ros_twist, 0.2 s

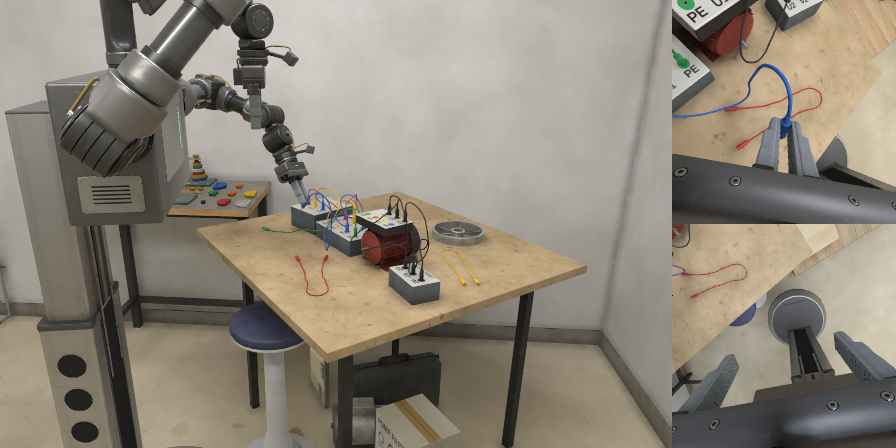R 312 55 524, 0 0 -100, 0 -100 0, 110. L 428 401 223, 35 -42 -84, -54 -82 19, 10. Base. Camera 367 -1183 709, 10 94 -34, 99 -10 0

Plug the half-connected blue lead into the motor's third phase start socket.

right_twist: {linear: {x: 0.000, y: 0.000, z: 0.000}, angular: {x: 0.00, y: 0.00, z: 0.00}}
right_gripper: {position: 0.110}
left_twist: {linear: {x: 0.143, y: -0.175, z: 0.071}, angular: {x: -0.06, y: -0.41, z: 0.10}}
left_gripper: {position: 0.000}
cmd_vel: {linear: {x: 0.000, y: 0.000}, angular: {z: 0.00}}
